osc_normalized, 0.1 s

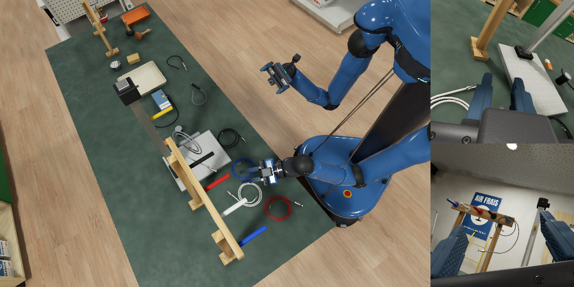R 463 -213 310, 63 52 59, 26 -85 47, 94. L 687 42 126, 91 -29 -31, -17 -92 36, 27. Camera 813 390 1091, -6 -48 -87, -93 34 -12

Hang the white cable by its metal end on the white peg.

[0.000, 0.000, 0.000, 0.000, 0.000, 0.000, -1.00, -0.020, 0.009, -0.034, 0.065, 0.029, -0.081, 0.43]
